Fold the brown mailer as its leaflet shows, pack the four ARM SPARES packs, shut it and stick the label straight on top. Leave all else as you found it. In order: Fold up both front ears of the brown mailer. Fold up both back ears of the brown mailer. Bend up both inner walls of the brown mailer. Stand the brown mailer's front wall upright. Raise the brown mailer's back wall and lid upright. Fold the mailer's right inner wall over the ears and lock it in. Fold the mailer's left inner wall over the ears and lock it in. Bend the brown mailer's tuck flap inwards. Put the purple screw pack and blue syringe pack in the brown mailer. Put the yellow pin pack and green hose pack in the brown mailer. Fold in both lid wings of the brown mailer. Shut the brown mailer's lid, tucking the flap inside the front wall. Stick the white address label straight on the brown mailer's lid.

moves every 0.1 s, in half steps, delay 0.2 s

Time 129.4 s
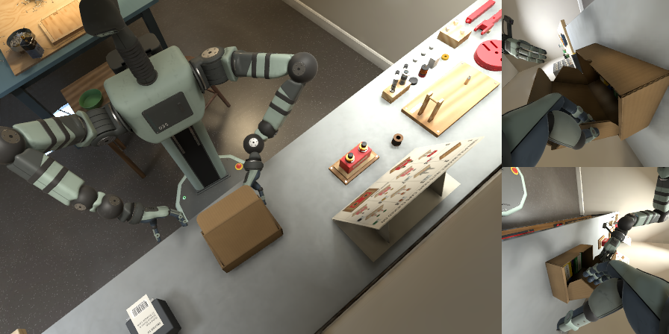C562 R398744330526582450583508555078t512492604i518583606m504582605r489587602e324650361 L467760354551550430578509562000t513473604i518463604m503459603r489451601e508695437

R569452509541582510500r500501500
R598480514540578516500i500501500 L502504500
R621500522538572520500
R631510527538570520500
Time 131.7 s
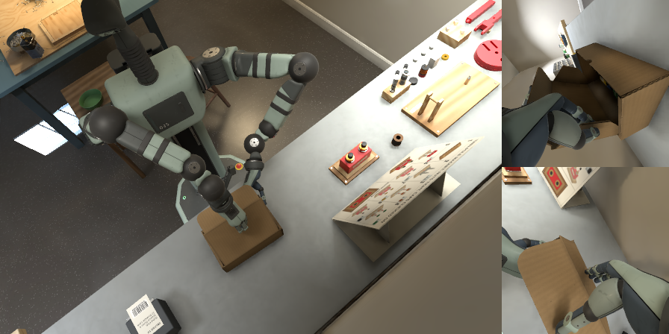C562 R447744340469591529566542438080t512490603i518588605m503590605r489590602e387655370 L468760354550550430578509562000t513473604i517463604m503459603r489453601e508695437

R498506500 L498502502502502498500t503493498i499506497m500502499
R498512500500502500500 L496502504t500499500i500501500m500501500
R498510502 L496500504502502498500t500501500i501500500m500499500r500499500
L495498507502502498500i501500500
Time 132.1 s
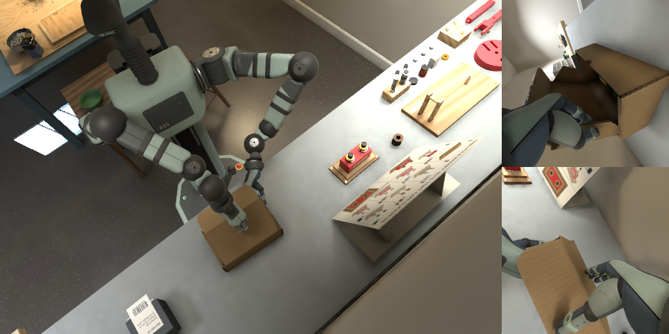C562 R448745340469591529566542438080t512490603i518588605m503590605r489590602e387655370 L467761354550550430578508562000t513473604i515462604m503459603r489453601e508695437

L495496509504506500500t501501500i501498501m500499500r500498500
L493494515506512501500t501501500i500498500m500498500r500498500
L491482535515526505500t501504500i500492501m500495500r500495500
L486472558525542506500t500507500i500486500m500487501r500492500
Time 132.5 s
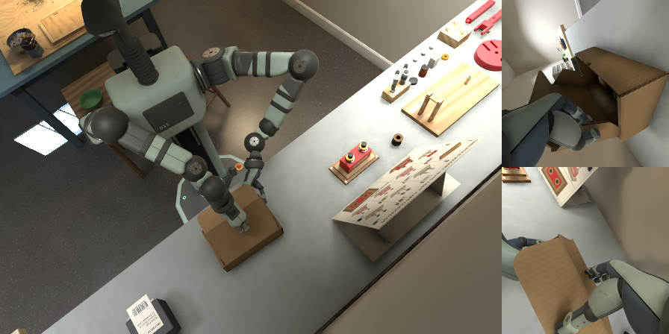C562 R448746340469591529566542438080t512489603i518588605m503590605r489590602e388656370 L467760355548552429580506559003t513475604i517461604m503458603r489451601e508693438

Rt501501501 L485466572538552500500t500510500i500480500m500486501r500490501
Rt501503501 L494466577548550493500t500511500i501481500m500485501r500490501
L532468575543528490500t500511500i501485501m500486501r500488500
L571474567533502493500t500511500i500488501m500487501r500488500
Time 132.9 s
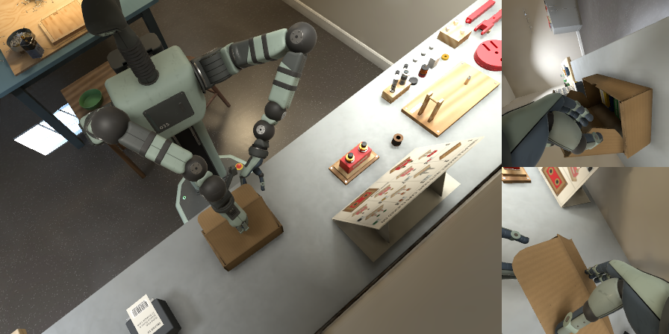C562 R448746341469590529566543438080t512488603i518588605m503590605r489590602e388656370 L464756367526566430594498533026t513483604i517445605m503445604r489442602e507680451

R496504504498500496500 L591490525531478507500t500509500i500491500m500490500r500490500
R493510511495500494500 L594506474532464521500t500505500m500494500r500495500
R491516511493500493500 L589518431537458528500t500501500
R489520509491500491500 L583524405537456532500t500499500i500499500e503518389
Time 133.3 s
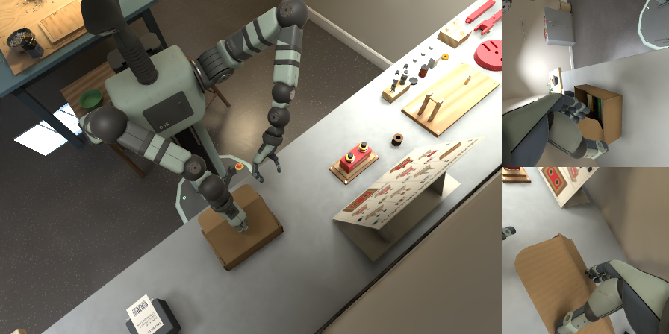C562 R447746341470591528566541437080t513490603i518589604m503590605r489590602e388656370 L478753377525582449594492533054t513496604i518429605m503430605r489429602e502669464

R489518509489500487500 L571526392535464531500t500497500
R489518511486500485500 L561526391529474527500
R489516513486500485500 L548522397522486522500
R489516511487500487500t499503501 L539522406518494516500
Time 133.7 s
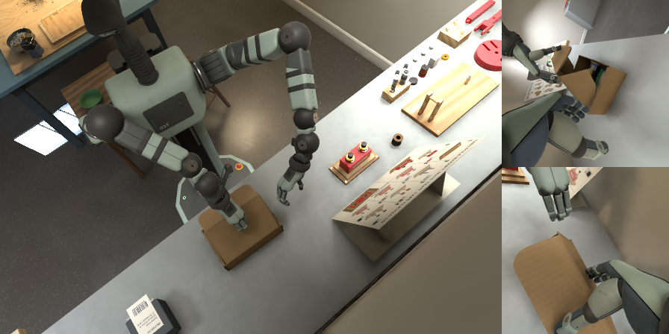C562 R447750343478595522569531435080t513489603i518589604m503590605r489590602e386654371 L495759358515597479583499556054t513495604i518428605m503428605r489428602e502672443

R491512509489500489500e497500494 L521522409515500511500
L483528409513506509500
L445532411511510507500
L414534422509514505500
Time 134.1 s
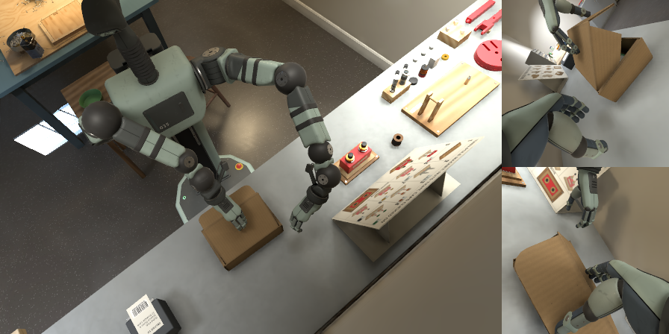C562 R446753344486598513571519432080t513489603i518589604m503590605r489590602e384652372 L502764339505600493581500559053t513494604i518428605m503428605r489428602e497685419

L401532436504514504500
L404528449502514502500
L420522464502512502500
L442514486500508500500
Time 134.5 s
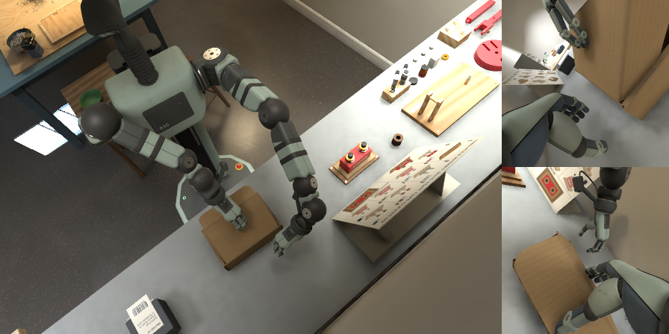C562 R445753344486598513571519432080t513490603i518589604m503590605r489590602e384652371 L485772324500600499586500550053t513494604i518428605m503428605r489428602e484700400

L463510508
Rt499502500 L476504523
L483502528
Rt498501500 L490498517
